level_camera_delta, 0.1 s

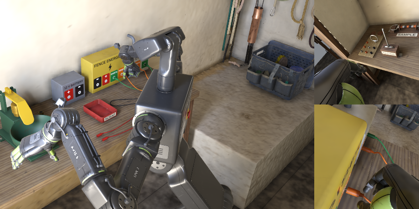R -88 1131 2005, -30 95 8, 74 18 65, 8, tips 15 30 124, 15 64 125, 7 44 74, -10 40 66, -22 39 60. L -319 858 949, -1 98 17, 99 -1 13, 96, tips 15 12 123, 21 -106 124, 4 -106 125, -13 -107 122, -28 -104 102. Base. Camera 1181, 4 55 84, 100 -8 0

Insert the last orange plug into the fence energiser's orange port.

R500500500500500500494t500505500i501496500m500500500r500500500l500500500 L500500500 B500500500
